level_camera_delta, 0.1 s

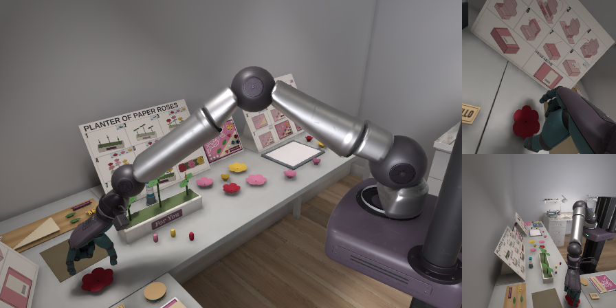R -345 588 598, -1 100 0, -94 -1 -33, 52, tips 15 2 124, 15 94 126, 7 43 74, -10 40 66, -21 39 60. Base. Camera 645, -1 44 90, 100 2 0

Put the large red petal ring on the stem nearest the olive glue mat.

R500500500500500500497t500505501i500495501m500500498r500500498l500500498
